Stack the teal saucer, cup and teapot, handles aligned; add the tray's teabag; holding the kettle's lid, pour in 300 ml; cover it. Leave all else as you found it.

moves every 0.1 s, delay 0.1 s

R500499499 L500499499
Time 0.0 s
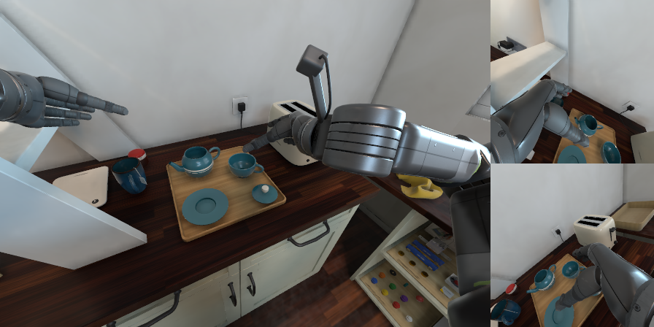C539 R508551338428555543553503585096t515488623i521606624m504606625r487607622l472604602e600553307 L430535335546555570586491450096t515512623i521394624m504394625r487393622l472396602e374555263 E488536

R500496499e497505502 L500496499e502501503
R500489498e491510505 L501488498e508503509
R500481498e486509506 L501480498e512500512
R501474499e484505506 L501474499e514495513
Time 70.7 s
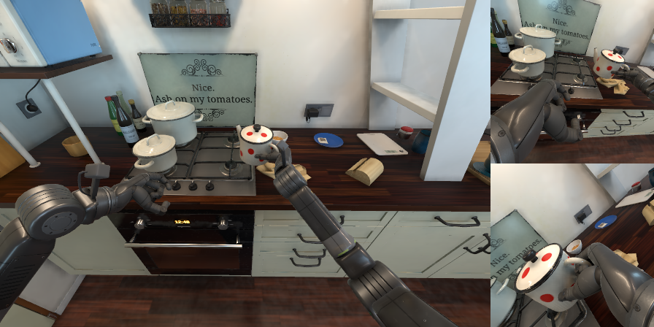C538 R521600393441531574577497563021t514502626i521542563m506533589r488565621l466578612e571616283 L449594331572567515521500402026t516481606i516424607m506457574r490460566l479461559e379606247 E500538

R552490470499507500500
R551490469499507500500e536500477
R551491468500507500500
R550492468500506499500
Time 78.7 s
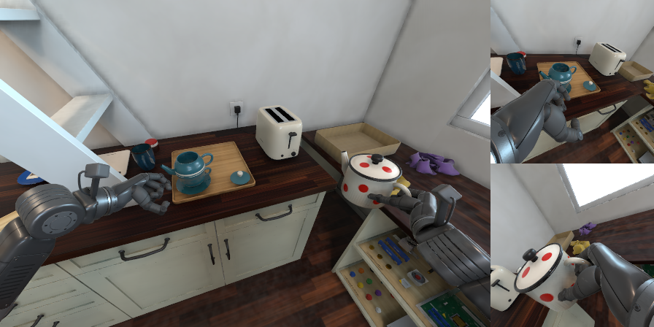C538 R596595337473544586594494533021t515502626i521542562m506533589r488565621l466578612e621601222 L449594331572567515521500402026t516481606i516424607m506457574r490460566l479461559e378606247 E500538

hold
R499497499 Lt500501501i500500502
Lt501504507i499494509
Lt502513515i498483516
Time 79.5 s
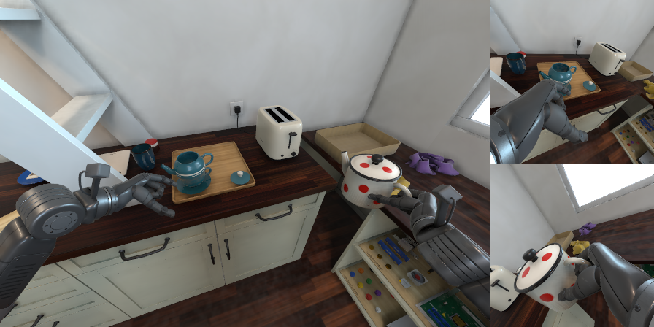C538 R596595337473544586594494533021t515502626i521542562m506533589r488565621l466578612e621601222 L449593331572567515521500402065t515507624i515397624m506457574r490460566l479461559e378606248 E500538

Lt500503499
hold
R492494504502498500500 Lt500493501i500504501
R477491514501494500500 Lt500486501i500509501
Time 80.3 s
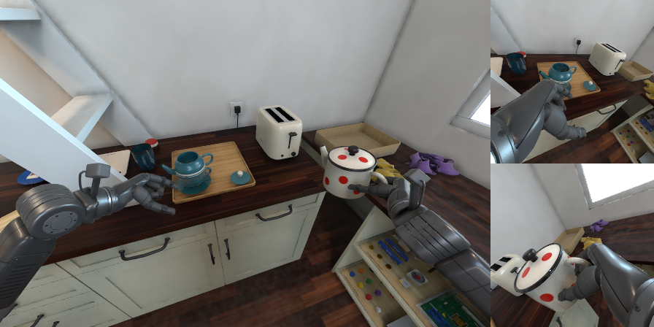C538 R582592346464546581589492544021t515502626i521542562m506533589r488565621l466578612e621601236 L449593332572568515521500402048t515496625i515410626m506457574r490460566l479461559e378606248 E500538

R460485524501490499500e486505543 L507467535498497499500t500495500i500509499
R461487523500490499500 L509463540497496500500t500496500i500510500
R460488522501489500500 L510462541497496500500t500497500i500503500
R460489519501490500500 L509462539498496499500t500497500i500503500
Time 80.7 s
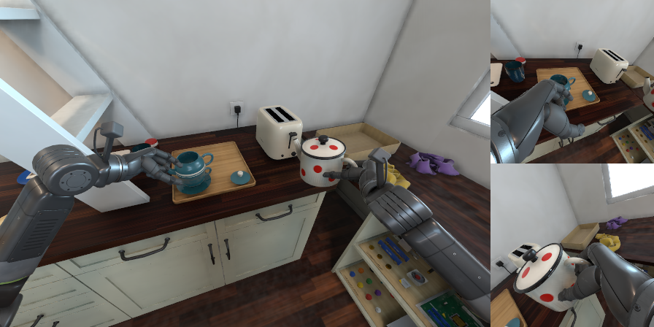C538 R565588356454549574582491556021t514502626i521542562m506533589r488565621l466578612e616604254 L453581346572568516525497403037t515490625i515419626m506457574r490460566l479461559e383601266 E500538

R460489517501490500500 L509463538498497499500t500497500
R460491514501490500500 L509469537498497500500t500496499i500507499
R459492513501490500500e480500528 L509475538498496500500t499500500i500501500
R460494511501490499500 L509481538498496499500t500499500
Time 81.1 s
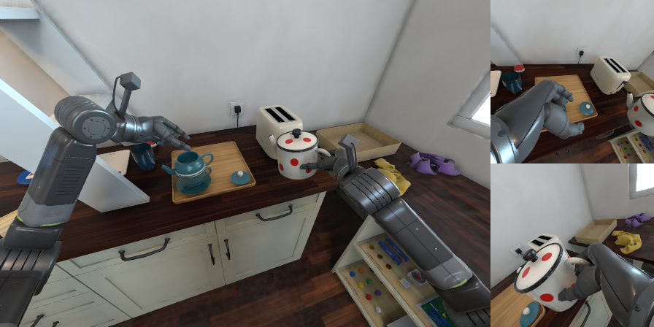C538 R548586363445551566573491568021t515502626i521542562m506533589r488565621l466578612e607606267 L457567362572568516528493404030t515485624i515423625m506457574r490460566l479461559e392591286 E500538

R461494510501491500500 L509485537498496499500t500501500
R462496508501491500500 L509487536499496500500
R462496507501491500500 L507490528499497500500
R462497507501491500500 L503495514
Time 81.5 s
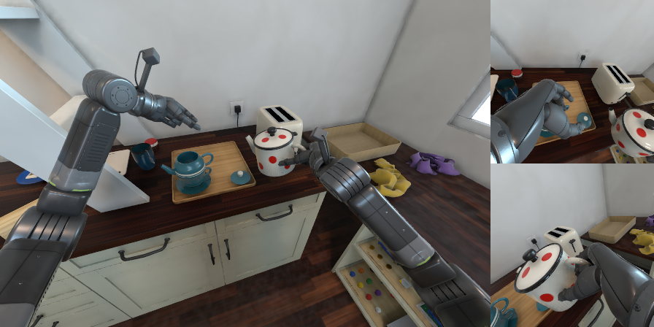C538 R532586368439554558563490577021t514502626i521542562m506533589r488565621l466578612e598606277 L461562378571568517533489406032t515486624i515421625m506457574r490460566l479461559e402583297 E500538

R462497507501491501500e479496519 L500498503
R461497506500491500500
R462497506500491500500
R462497507501491500500
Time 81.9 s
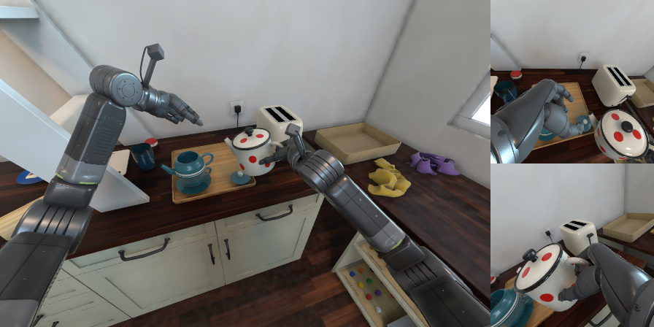C538 R516586371433556548552490585021t514502626i521542562m506533589r488565621l466578612e590605285 L461561381571568518534489407032t515486624i515421625m506457574r490460566l479461559e405581300 E500538

R463497507501491501500
R463497507500491501500
R463497507500492501500e477490516
R462497507500492500500e477489516
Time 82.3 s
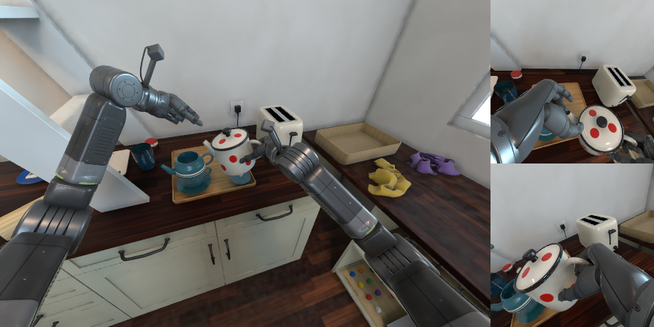C538 R499587375428558538541490591021t514502626i521542562m506533589r488565621l466578612e580603292 L461561381571568518534489407032t515486624i515421625m506457574r490460566l479461559e405581300 E500538

R469497505501493501500
R485497501501496502500
R498495499501499502500
hold
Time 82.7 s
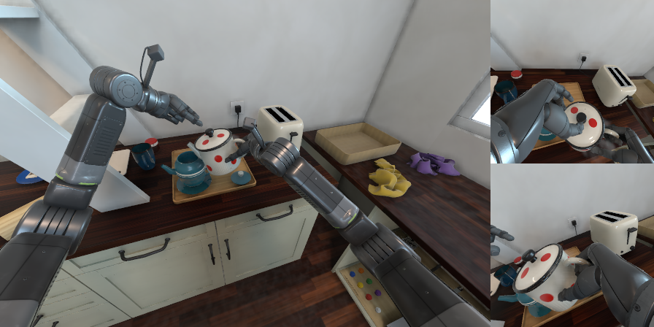C538 R489587376426559532533490594021t515502626i521542562m506533589r488565621l466578612e573600296 L461561381571568518534489407032t515486624i515421625m506457574r490460566l479461559e406581299 E500538

hold
R502497498500500503500
R501497498
L502498498
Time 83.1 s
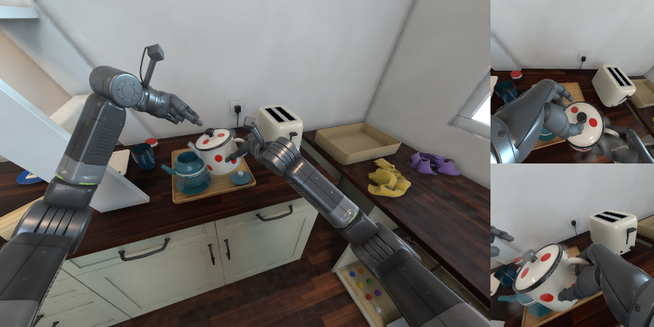C538 R489587377426559532533491594021t515502626i521542562m506533589r488565621l466578612e573600297 L461561381571568518534489407032t515486624i515421625m506457574r490460566l479461559e405581300 E500538

hold
hold
L502498498
hold
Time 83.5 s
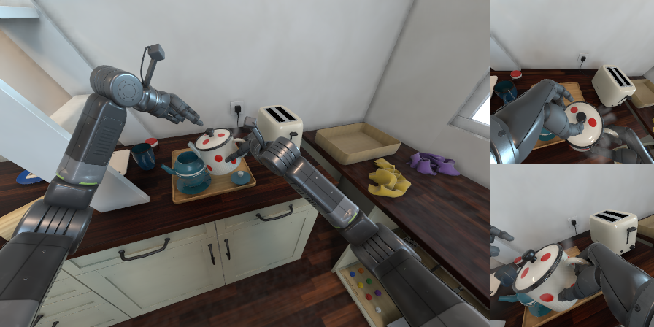C538 R489587377426559532533491594021t515502626i521542562m506533589r488565621l466578612e573600297 L462561380571568518534489407032t515486624i515421625m506457574r490460566l479461559e406581300 E500538

hold
hold
R502496498500500502500
hold
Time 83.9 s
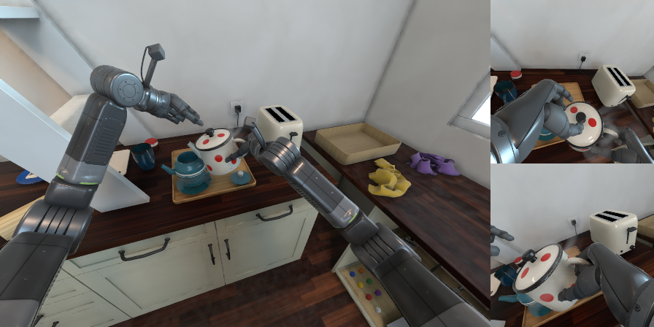C538 R489587377426559532533491594021t515502626i521542562m506533589r488565621l466578612e573600297 L462561380571568518534489407032t515486624i515421625m506457574r490460566l479461559e406581300 E500538

hold
hold
hold
hold
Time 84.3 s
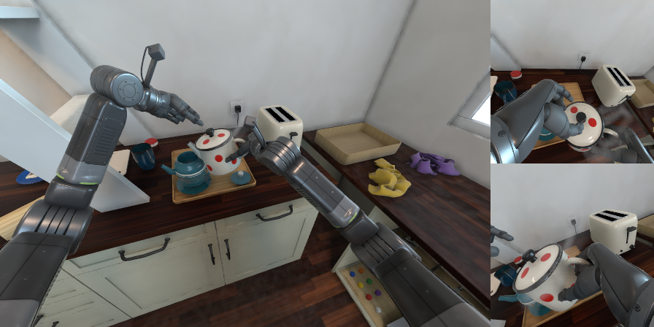C538 R489587377426559531533492594021t515502626i521542562m506533589r488565621l466578612e573600297 L462561380571568518534489407032t515486624i515421625m506457574r490460566l479461559e406581300 E500538

hold
hold
hold
hold
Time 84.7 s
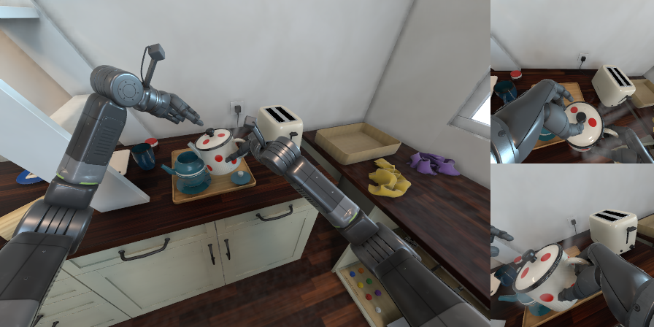C538 R489587377426559531533492594021t515502626i521542562m506533589r488565621l466578612e573600297 L462561380571568518534489407032t515486624i515421625m506457574r490460566l479461559e406581300 E500538

hold
hold
hold
hold
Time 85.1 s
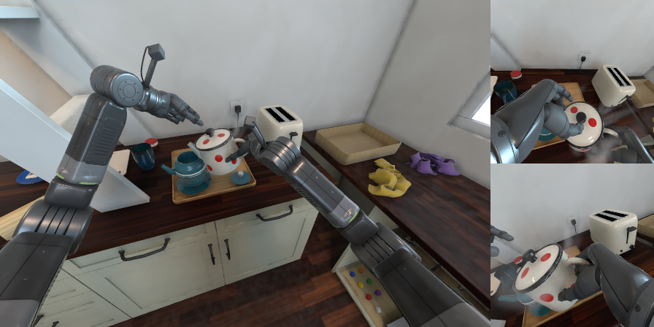C538 R489587377426559531533492594021t515502626i521542562m506533589r488565621l466578612e573600297 L462561380571568518534489407032t515486624i515421625m506457574r490460566l479461559e406581300 E500538

hold
hold
hold
R505498501500500503500 L507506500
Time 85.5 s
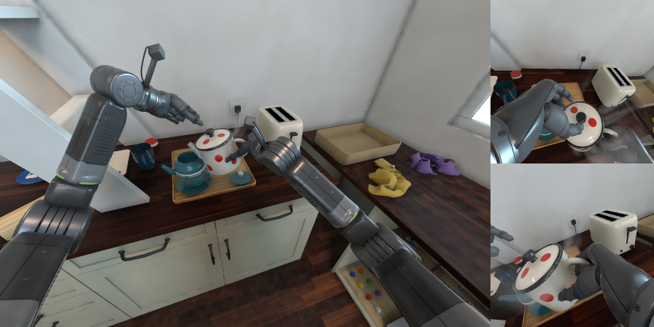C538 R489587377426559531533492594021t515502626i521542562m506533589r488565621l466578612e573600297 L462561380571568518534489407032t515486624i515421625m506457574r490460566l479461559e406581300 E500538

R508500503499500504500 L513513501
L517516502
R504497499 L517515502
L516516501
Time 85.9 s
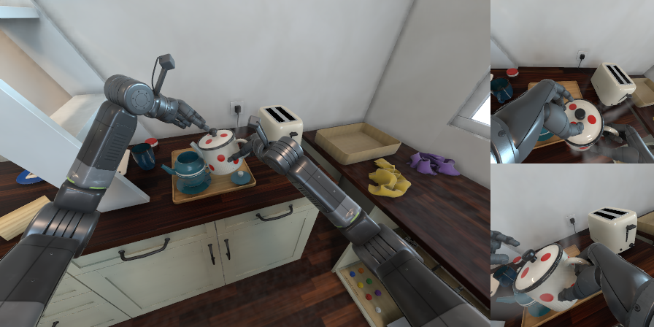C538 R491588378425559531534494594021t515502626i521542562m506533589r488565621l466578612e574600296 L467566382571568518534489406032t515486624i515421625m506457574r490460566l479461559e407583300 E500538

L514515501
L509509500
hold
hold
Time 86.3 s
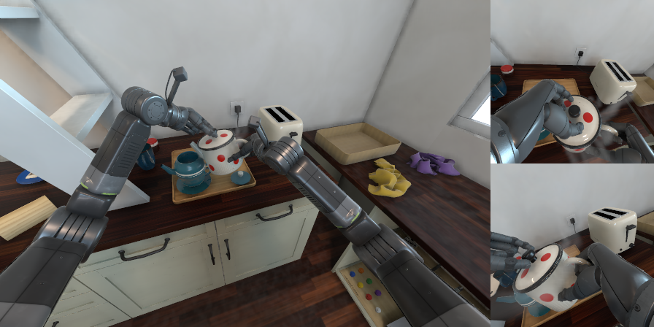C538 R491588378425559531534494594021t515502626i521542562m506533589r488565621l466578612e574600296 L471572383571568518534489407032t515486624i515421625m506457574r490460566l479461559e410587300 E500538

hold
hold
hold
R501496498
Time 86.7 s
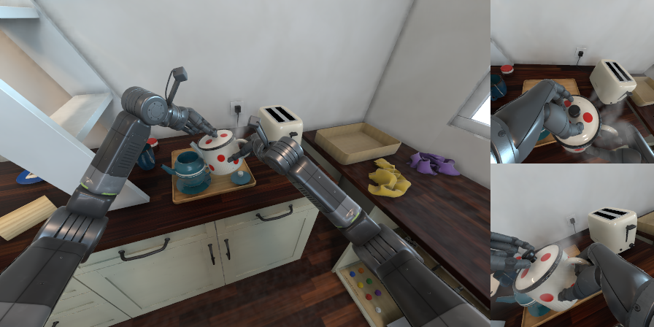C538 R491588378425559531533494594021t515502626i521542562m506533589r488565621l466578612e574600296 L471572383571568518534489407032t515486624i515421625m506457574r490460566l479461559e410587300 E500538

hold
hold
R501496498 Lt500498500i500502500
Lt500492500i500507500
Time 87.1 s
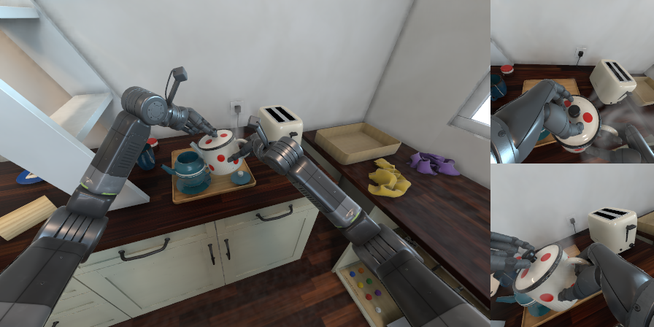C538 R491588378425559531533494594021t515502626i521542562m506533589r488565621l466578612e574600296 L471572383571568518534489407032t515486624i515421625m506457574r490460566l479461559e410587300 E500538

Lt500488500i500512500
Lt500489500i500512500
Lt500490500i500511500
Lt500492500i500506500
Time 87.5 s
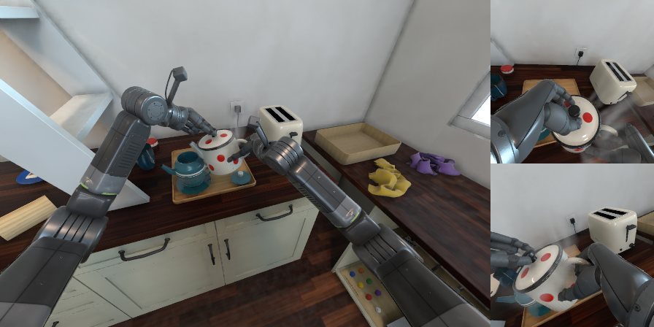C538 R491588378425559531533494594021t515502626i521542562m506533589r488565621l466578612e574600296 L471572383571568518534489407015t515475624i516433626m506457574r490460566l479461559e410587300 E500538

Lt500502500i500502499
Lt500499499i500506498
Lt500494498i501511497m500500497r500500497l500500498
Lt501489497i501512497l501500497
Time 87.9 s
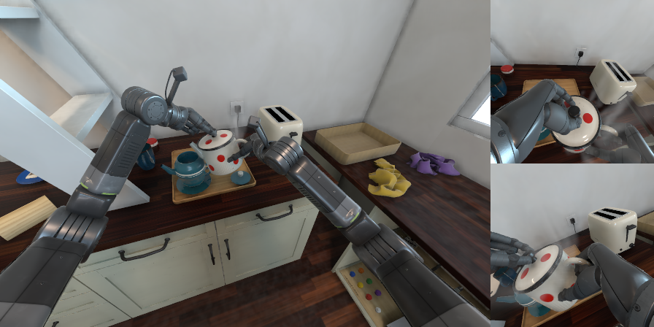C538 R491588378425559531533494594021t514502626i521542562m506533589r488565621l466578612e574600296 L471572383571568518534489407013t515475624i515436625m506457574r490460566l479461559e410587300 E500538

Li502510497m500500497r500500497
Lt501488497i502510497m500500497r500500497l501499497
Lm500500497r500500497
Lm500500497l500500498
